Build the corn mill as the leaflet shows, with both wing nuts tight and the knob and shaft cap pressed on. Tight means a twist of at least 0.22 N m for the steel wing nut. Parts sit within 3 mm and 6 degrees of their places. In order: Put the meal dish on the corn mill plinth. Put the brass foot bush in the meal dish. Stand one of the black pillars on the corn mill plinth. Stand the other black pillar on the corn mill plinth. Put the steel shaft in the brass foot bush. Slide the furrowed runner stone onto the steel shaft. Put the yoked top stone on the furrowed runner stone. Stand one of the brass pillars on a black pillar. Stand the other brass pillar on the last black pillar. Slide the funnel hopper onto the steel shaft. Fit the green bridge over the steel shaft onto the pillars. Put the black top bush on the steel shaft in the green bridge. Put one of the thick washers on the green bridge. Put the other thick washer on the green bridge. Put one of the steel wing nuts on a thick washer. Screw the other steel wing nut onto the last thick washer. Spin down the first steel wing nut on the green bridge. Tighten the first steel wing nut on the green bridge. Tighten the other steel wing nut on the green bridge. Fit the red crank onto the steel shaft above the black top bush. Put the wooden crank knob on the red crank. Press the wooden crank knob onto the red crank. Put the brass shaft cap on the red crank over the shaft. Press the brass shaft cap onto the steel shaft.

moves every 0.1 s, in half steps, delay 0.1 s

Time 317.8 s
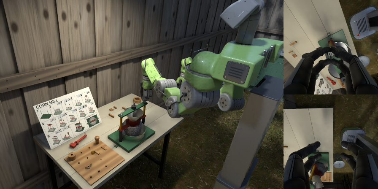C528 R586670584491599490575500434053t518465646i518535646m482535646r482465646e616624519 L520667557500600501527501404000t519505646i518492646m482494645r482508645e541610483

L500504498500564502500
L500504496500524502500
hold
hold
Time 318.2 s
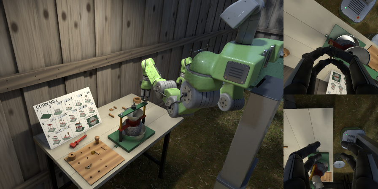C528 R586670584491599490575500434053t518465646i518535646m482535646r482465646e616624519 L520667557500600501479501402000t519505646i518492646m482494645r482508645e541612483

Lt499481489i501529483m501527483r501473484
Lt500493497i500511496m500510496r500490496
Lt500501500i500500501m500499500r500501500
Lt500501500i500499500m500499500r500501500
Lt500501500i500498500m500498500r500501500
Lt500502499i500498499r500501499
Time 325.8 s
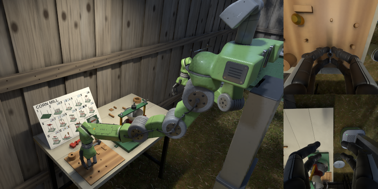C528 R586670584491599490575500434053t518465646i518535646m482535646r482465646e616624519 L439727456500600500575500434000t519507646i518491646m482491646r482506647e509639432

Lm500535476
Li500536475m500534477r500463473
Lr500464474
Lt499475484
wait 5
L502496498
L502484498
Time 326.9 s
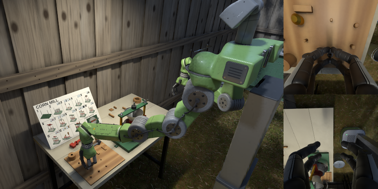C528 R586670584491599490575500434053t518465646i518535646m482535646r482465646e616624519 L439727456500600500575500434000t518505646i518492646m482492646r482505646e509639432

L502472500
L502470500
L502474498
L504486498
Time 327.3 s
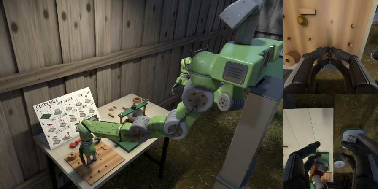C528 R586670584491599490575500434053t518465646i518535646m482535646r482465646e616624519 L439722456500600500575500434000t518505646i518492646m482492646r482505646e510639431

L502494498
hold
hold
R478490487502504500500t500503500i500498500m500498500r500502500 L514476518
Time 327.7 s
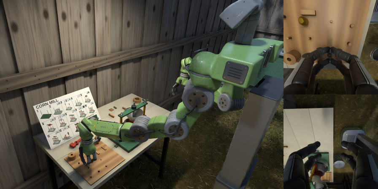C528 R586670584491599490575500434053t518465646i518535646m482535646r482465646e616624519 L439721456500600500575500434000t518505646i518492646m482492646r482505646e510639431

R451480473502508498500t500508500i500492500m500492500r500508500 L529452535
R431472462502510496500t500512500i500488500m500489500r500511500 L539434549
R419468454504510496500t500512500i500488500m500489500r500511500 L545424557
R411466452504512498500t500512500i500488500m500489500r500511500 L547420561
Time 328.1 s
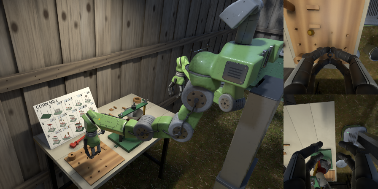C528 R574666578492599492571500430036t518475647i518527646m482527646r482473646e613623517 L445710464499600500575501434000t518505646i518492646m482492646r482505646e515638433

R409468452502512498500t500511500i500488500m500489500r500511500 L547420561
R409472452502512498500t500505500i500495500m500490500r500511500 L547418563
R409478452504512498500t500504500i500495500m500496500r500504500 L547418563
R409482452504512498500i500497500m500496500r500504500 L547418563e511468526
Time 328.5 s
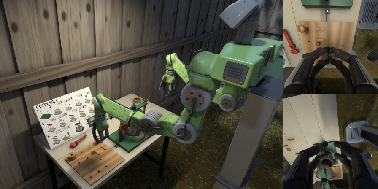C528 R555660568494600495565500424014t518486647i518516647m482515646r482485646e606622514 L455693477499600500575501434000t518505646i518492646m482492646r482505646e522633437

R409488450502512496500t500507498i500491497m500493497r500507497 L547418563e509466528
R409494450502512496500t500501500i500498500m500499500r500502500e446490497 L547418563e507462530
R407500450504512498500t500504498i500494498m500495498r500506498e446482495 L549418563e498476520
R409502450504512498500t500497501i500502502m500502502r500498502 L550420565
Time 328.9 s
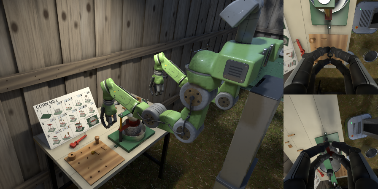C528 R534658558498600498557499418005t518490646i518510645m482511645r482489645e595620514 L465676491499600500575501434000t518505646i518492646m482492646r482505646e525626442

R415502454502512498500i500502501 L552424567
R433500464502508500500 L554432571
R455502475502506502500 L556444571t501475484i499536475m499535476r499464474
R480500488 L547460559502500498500
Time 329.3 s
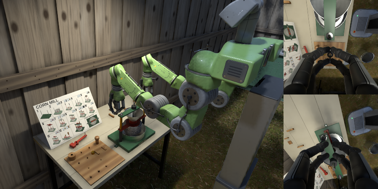C528 R517659549501600500551500414008t518488646i518512647m482512647r482488647e583617513 L475661505499600500575501434000t518505646i518492646m482492645r482505646e527618449

L535474541
Re500504502 L520486520e504478510
hold
hold
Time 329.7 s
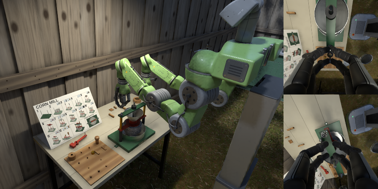C528 R516659548500600500550500414009t518487647i518512647m482513647r482488647e581618512 L481656513500600501575501434000t519505646i518492646m482492645r482505646e529612454

hold
hold
hold
hold
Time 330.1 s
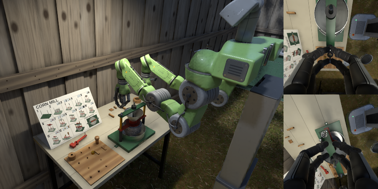C528 R516659548499600500550500414009t518487647i518512647m482513647r482488647e581618512 L481657513500600501575500434000t519505646i518492646m482492645r482505646e529612454

hold
hold
hold
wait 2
L504512500
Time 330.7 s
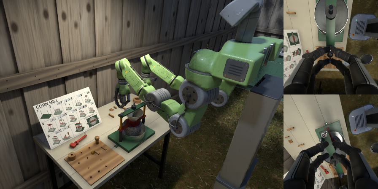C528 R516659548499600500550500414009t518487647i518512647m482513647r482488647e581618512 L481657513500600501575501434000t519505646i518492646m482492645r482505646e529612454

L506526502
L506528502
L504522502
L500520498
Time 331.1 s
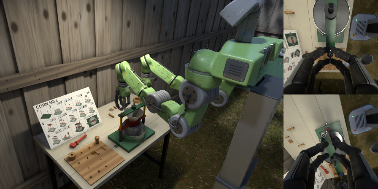C528 R516659548499600500550500414009t518487647i518512647m482513647r482488647e581618512 L482662514500600501575500434000t519505646i518492646m482492645r482505646e529614454

L498518494e498522500
L498514492e498522498
L498514492e498514498
L498508496e498504500
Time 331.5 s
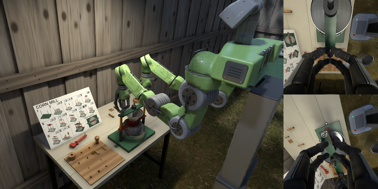C528 R516659548499600500551500414009t518487647i518512647m482513647r482488647e581619512 L481666513500600501575500434000t519505646i518492646m482492645r482505646e529618453

L502506498
hold
hold
hold
L502506500
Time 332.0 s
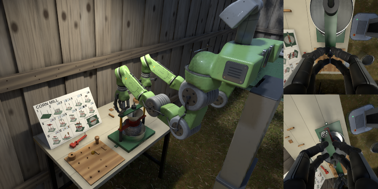C528 R516659548499600500550500414009t518487647i518512647m482513647r482488647e581619512 L481667513500600501575500434000t519505646i518492646m482492645r482505646e529619453

L502512500500506502500
L502508498500544502500
L502504498500584500500
L502504498500604500500
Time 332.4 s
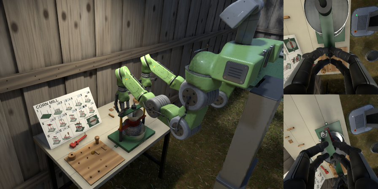C528 R516659548499600500550500414009t518487647i518512647m482513647r482488647e581619512 L481668513500600501559501419000t519505646i518492646m482492645r482505646e529620453

L502504498500602502500
L502504500500564502500
L502504500500524500500
hold
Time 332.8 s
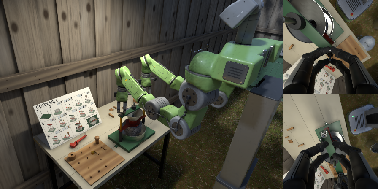C528 R516659548499600500550500414009t518487647i518512647m482513647r482488647e581619512 L481668513500600501506501400000t519505646i518492646m482492645r482505646e529623453

hold
R502520500500500498500 Lt499481489i500529482m500527483r500471482
R504540500 Lt500493497i500511496m500510496r500489496
R504544498 Lt500501500i500500501m500499500r500501500
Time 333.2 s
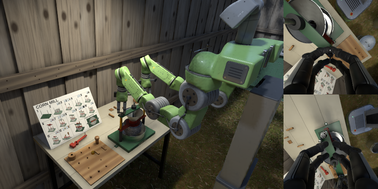C528 R516662548501600500550500414009t518487647i518512647m482513647r482488647e581619512 L481668513500600501505501400000t519505646i518492646m482492645r482505646e528623454

R502534498 L504500500t500501500i500499500
R500518500 L504484502t500501500i500498500m500498500r500501500
L502466508t500501499i500498499r500501499
L499468528498500500500t500502499i500498499m500498500r500501499
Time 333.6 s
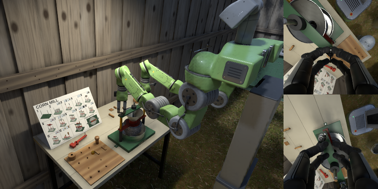C528 R516668548501600500550500414009t518487647i518512647m482513647r482488647e581624512 L481666513500600501505501400003t519509647i518490646m482490646r482509647e528622454

L499488544i500499500m500499500
L501514534498500502500t500502500r500503500
L500526514t500502501i500499501
L502518500m500499501r500503501e498518500
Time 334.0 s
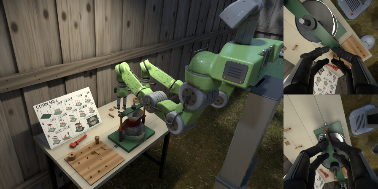C528 R516668548500600500550500414009t518487647i518512647m482513647r482488647e582624512 L480666520500600499505499400006t519511646i518489646m482488646r482510646e526618460

L502506494r500502500e498512498
Le496504500
hold
R500500500 L506498498r500503501
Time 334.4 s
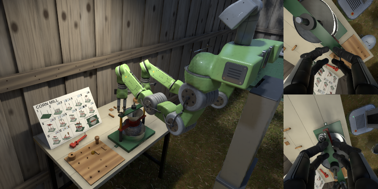C528 R516668548500600500550500414009t518487647i518512647m482513647r482488647e582625512 L480668520499600500505500400008t519512647i518488647m482487647r482510646e526620460

R490500506 L530498497500498500500r500504502
R478500517 L554500493500496500500
R473498533 L550500481500496500500
R477498545 L531500471500496500500r500500499
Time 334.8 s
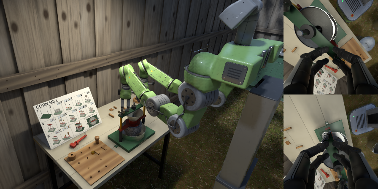C528 R512668551501600500550499414007t518489646i518512647m482513647r482488647e579624514 L487667519499600500507500400008t519512647i518488647m482487647r482511647e530622458

R489498544 L519504456500496498500r500504501
R507498538t500498501 L511504444500494498500
R537498537 L497502450498494498500r500508503
R561498541 L481500462498494498500r500506502
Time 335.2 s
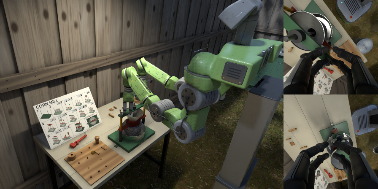C528 R511668560501600500550499414011t518487647i518514647m482513647r482488647e575621519 L490668510499600501510501400008t519512647i518488647m482487647r482511646e535624450

R569500536 L455500475r500502501
R563504523t500501500 L432500484498494500500r500499500
R546500501 L428500492m500504499
R534502481 L440500501500494500500
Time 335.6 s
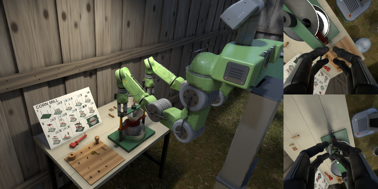C528 R524667566499600500550501413009t518487647i518512646m482509646r482488647e583623520 L480667506500600500514500401008t519512647i518488647m482488647r482514647e530623449

R529504459m500505502 L458500515502494502500
R527502447m500507502 L477496527502494502500m500499500
R513500450m500508503 L489500542500494502500i500494502m500499500
R493500458 L499500552500494502500i500492503
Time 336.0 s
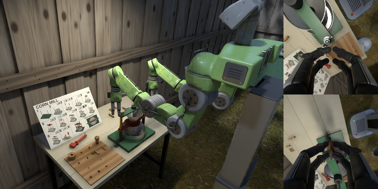C528 R529668558500600501550501414008t518488647i518512646m482512646r482488647e589626515 L472667510500600500517500401003t519512647i518493645m482488647r482513647e524620453

R463502459m500501500 L511502546i500491503
R437502453m500498499r500502499 L527502531502496502500i500493502
R433500458 L556500521502494500500i500499500
R445500477 L578500516502494500500t500499499i500502499
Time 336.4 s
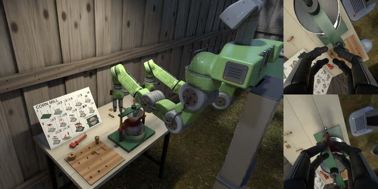C528 R520668550501600500550500414008t518489647i518512646m482514647r482488647e586626512 L475668519499600499521500402013t518514647i518485648m482487647r482513647e523618459

R462496501t500499500 L574500506500494500500
R473496523 L554498491t500501500
R477498541 L535498473500496500500
R481502548t500496501 L529504459500494498500i500501500
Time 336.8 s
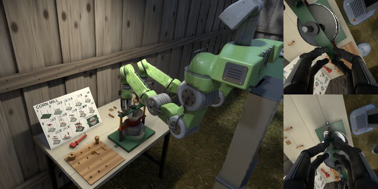C528 R512668552501600500550500414005t518491646i518512646m482513647r482488646e578624514 L488667519499600501524501403010t518512646i518487647m482487647r482507645e531620457

R495500544t500495501 L515506452498494498500r500508502
R515498534 L503504452498494498500r500509503
R547498537t500500501 L483500456500494498500r500507502
R571498540t500502500 L467498467500496498500r500502501
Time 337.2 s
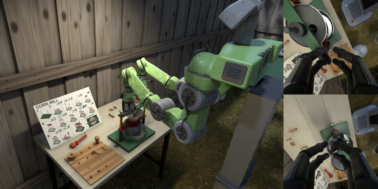C528 R512668560500600499550499414013t518486647i518514647m482513647r482488646e575621520 L490668510499600500528500404009t518512646i518487647m482486647r482514647e535622449

R573500534 L443498473498496500500r500499500
R554502511 L425498478498494502500m500504499r500498499
R538502487 L434500492500494500500r500498499
R531504467 L454502507500494500500
